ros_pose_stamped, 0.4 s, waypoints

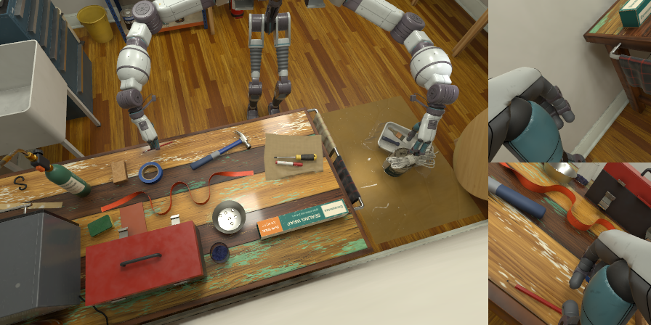R 737 -675 47, 0 0 -100, 94 34 0, 8, tips 24 38 134, 26 79 135, 8 54 93. L 867 552 121, 2 -1 -100, -98 21 -2, 50, tips 21 -23 153, 30 -93 154, 6 -93 155. Base. Camera 1440 -279 1192, -44 3 -90, 7 100 0
right_pose: {position: {x: 0.7369, y: -0.6747, z: 0.0473}, orientation: {x: 0.575, y: 0.818, z: -0.002, w: 0.001}}
right_gripper: {position: 0.0083}
right_thumb: {thumb_x: 0.0241, thumb_y: 0.0379, thumb_z: 0.1336}
right_index: {index_x: 0.0264, index_y: 0.0790, index_z: 0.1351}
right_middle: {middle_x: 0.0084, middle_y: 0.0542, middle_z: 0.0927}
left_pose: {position: {x: 0.8674, y: 0.5521, z: 0.1212}, orientation: {x: -0.630, y: 0.776, z: -0.009, w: 0.006}}
left_gripper: {position: 0.0502}
left_thumb: {thumb_x: 0.0211, thumb_y: -0.0226, thumb_z: 0.1529}
left_index: {index_x: 0.0295, index_y: -0.0931, index_z: 0.1543}
left_middle: {middle_x: 0.0060, middle_y: -0.0933, middle_z: 0.1546}
base: {forward: 0.0000, left: 0.0000, turn_left: 0.000}

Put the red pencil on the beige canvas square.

right_pose: {position: {x: 0.7359, y: -0.6754, z: 0.0010}, orientation: {x: 0.575, y: 0.818, z: -0.002, w: 0.001}}
right_gripper: {position: 0.0093}
right_thumb: {thumb_x: 0.0240, thumb_y: 0.0379, thumb_z: 0.1336}
right_index: {index_x: 0.0264, index_y: 0.0792, index_z: 0.1352}
right_middle: {middle_x: 0.0084, middle_y: 0.0549, middle_z: 0.0928}
left_pose: {position: {x: 0.8677, y: 0.5518, z: 0.1211}, orientation: {x: -0.630, y: 0.776, z: -0.008, w: 0.006}}
left_thumb: {thumb_x: 0.0214, thumb_y: -0.0223, thumb_z: 0.1529}
left_index: {index_x: 0.0295, index_y: -0.0926, index_z: 0.1543}
left_middle: {middle_x: 0.0060, middle_y: -0.0926, middle_z: 0.1545}
base: {forward: 0.0001, left: 0.0000, turn_left: 0.000}
